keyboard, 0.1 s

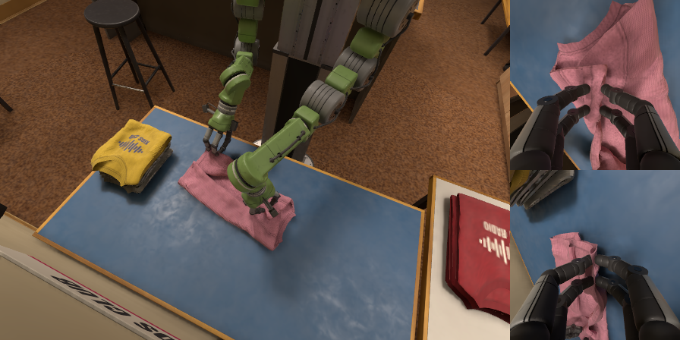R -100 735 538, -28 86 -42, 48 51 71, 0, tips 18 -8 145, 18 7 144, -18 7 144, -18 -9 145. L 73 743 343, 23 96 15, -82 28 -51, 14, tips 19 16 147, 18 -15 146, -18 -15 147, -18 15 146. Base. Camera 1615, 5 85 53, 100 -6 0

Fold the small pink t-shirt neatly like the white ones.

L> s1 k1 j1 z9 thumb 0 5 0 index 0 -5 0 middle 0 -4 0 ring 0 4 0
